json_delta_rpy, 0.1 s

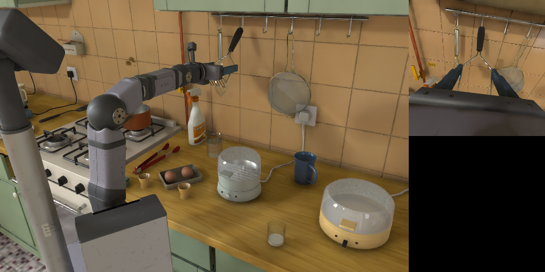R 387 -518 417, 53 -84 -13, -85 -53 0, 88. Camera -719 68 734, 82 -37 -43, -43 -90 -4

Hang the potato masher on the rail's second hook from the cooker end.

{"arm": {"position": {"x": 5.0, "y": -7.8, "z": -9.0}, "rotation": {"roll": -3.0, "pitch": -1.9, "yaw": 0.0}, "grip": 0.61}}
